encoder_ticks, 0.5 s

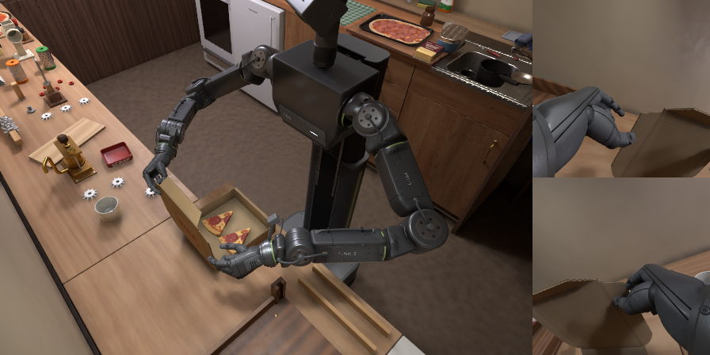R joints 34 50 -39 112 49 -32 89, 568 -115 198, 22 90 -38, 97 -24 -3, 0, tips 13 39 103, 14 48 104, 5 38 53, -9 36 47, -18 35 43. L joints 43 61 -54 109 50 -15 91, 575 157 201, 25 -90 -37, -97 -23 -9, 19, tips 13 -17 105, 13 -61 106, 6 -37 62, -8 -34 55, -18 -33 50. Torso joints 759. Base. Camera 803 592 970, -46 -51 -73, -74 67 -1
2430,2614,1602,3325,2605,1681,3056,0,13,39,103,14,48,104,5,38,53,-9,36,47,-18,35,43,2533,2740,1437,3288,2619,1879,3080,19,13,-17,105,13,-61,106,6,-37,62,-8,-34,55,-18,-33,50,759,0,0,2048

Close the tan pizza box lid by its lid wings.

2429,2614,1602,3326,2604,1682,3057,0,16,65,87,20,19,85,5,38,53,-9,35,47,-18,35,42,2597,2678,1394,3292,2610,1754,3166,8,13,-24,105,13,-53,106,5,-37,62,-9,-34,55,-18,-33,51,758,0,0,2048
